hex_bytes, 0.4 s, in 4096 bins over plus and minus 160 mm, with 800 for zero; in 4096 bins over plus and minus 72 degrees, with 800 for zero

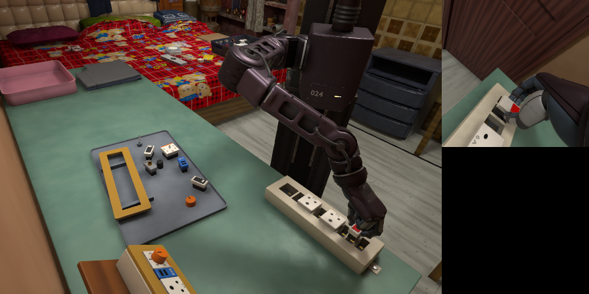R 329 488 398, 1 100 -2, 65 -2 -76, 17, tips 13 24 104, 20 53 105, 6 53 105, -8 36 47, -18 35 43. Base. Camera 568, 3 58 81, 100 -4 0

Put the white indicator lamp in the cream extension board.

7F87FE86D800808804F97800800800800800800800800800800800800800800800800800800
